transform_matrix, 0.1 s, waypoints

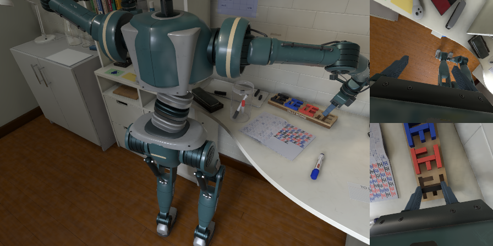R 386 -596 66, 13 31 -94, 92 -40 0, 47. L 313 337 355, 0 0 -100, 0 -100 0, 110. Base. Camera -684 -364 756, 71 33 -63, 38 -92 -5
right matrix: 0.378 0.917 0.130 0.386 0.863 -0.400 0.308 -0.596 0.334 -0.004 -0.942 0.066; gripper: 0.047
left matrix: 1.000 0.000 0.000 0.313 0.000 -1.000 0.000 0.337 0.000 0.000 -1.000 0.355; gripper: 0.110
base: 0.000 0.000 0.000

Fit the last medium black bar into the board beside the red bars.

right matrix: 0.378 0.917 0.130 0.386 0.864 -0.400 0.305 -0.596 0.332 -0.003 -0.943 0.063; gripper: 0.037
base: 0.001 0.000 0.000
